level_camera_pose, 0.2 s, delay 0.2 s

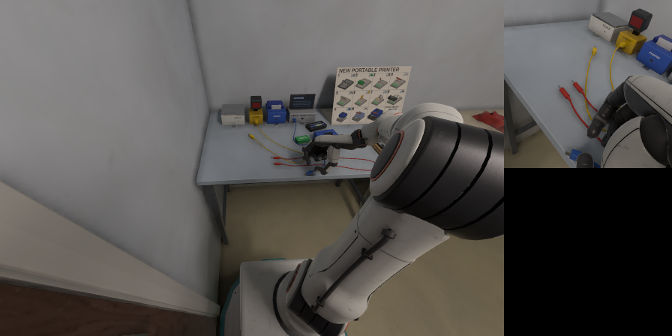R 252 520 484, -28 94 -18, -53 0 85, 11, tips 24 43 154, 25 91 156, 9 61 105, -14 57 93, -31 55 85. Base. Camera 562, 0 73 68, 100 0 0
R563630371472594482447500585011t500500500i500500500m500500500r500500500l500500500 B500500500

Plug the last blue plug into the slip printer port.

R561639370472594481444500583009t500502500i500497499m500501500r500501500l501500499
